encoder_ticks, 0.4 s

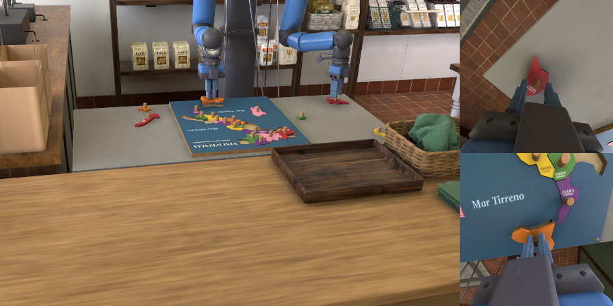R joints 11 -33 136 0 -103 -7, 228 -246 41, 0 0 -100, -9 -100 0, 11. L joints 16 -20 126 0 -106 19, 300 277 26, 0 0 -100, 57 -82 0, 36. Torso joints 751. Base. Camera 2026 -866 719, -84 33 -44, 35 94 4
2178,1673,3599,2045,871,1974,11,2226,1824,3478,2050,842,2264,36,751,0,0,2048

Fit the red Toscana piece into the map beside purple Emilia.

2176,1669,3559,2045,916,1975,0,2227,1819,3451,2050,874,2264,29,752,0,0,2048
